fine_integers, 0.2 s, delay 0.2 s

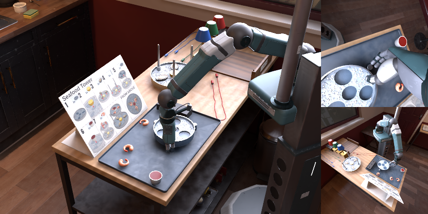R 129 560 921, 51 -31 -80, -68 42 -60, 39, tips 15 20 125, 24 74 125, 6 74 125. Base. Camera -990 1106 2016, 73 -33 -60, -41 -91 -1
12921,56003,92083,-13283,23693,-7913,3857,1508,2024,12464,2393,7384,12523,636,7378,12512,0,0,0

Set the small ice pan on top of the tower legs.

12818,55975,88697,-13284,23690,-7914,3898,1520,1998,12466,2390,7425,12520,633,7384,12508,-29,1,-2
